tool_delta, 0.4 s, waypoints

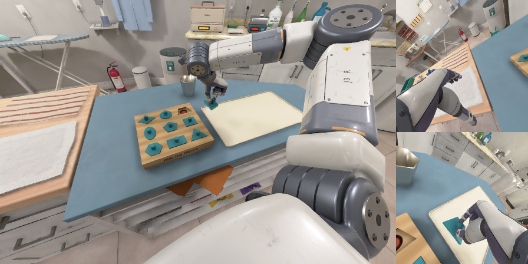R 65 338 517, 0 100 0, 70 0 72, 4, tips 15 33 124, 15 61 125, 7 45 65, -10 42 57, -21 41 53. L -438 139 203, 0 100 0, 54 0 -84, 96, tips 15 12 123, 21 -106 124, 4 -106 125, -13 -107 122, -28 -104 102. Base. Camera 1392, 0 73 68, 100 0 0

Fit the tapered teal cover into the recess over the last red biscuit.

R533474500500500447496t501507498i501493498m500500500r500499500l501499501 L500500500 B500500500
